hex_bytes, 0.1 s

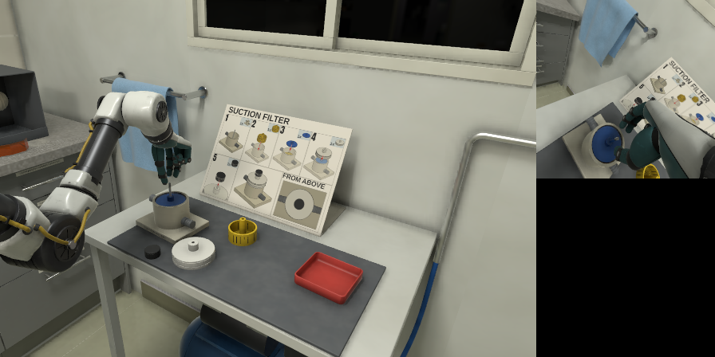R -235 407 872, 0 100 0, 20 0 98, 30, tips 15 24 124, 24 69 125, 6 69 125, -10 41 66, -22 39 59. Base. Camera 568, 2 42 91, 100 -4 0

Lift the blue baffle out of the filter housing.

8017FE87E800800800BE0800800800800800800800800800800800800800800800800800800
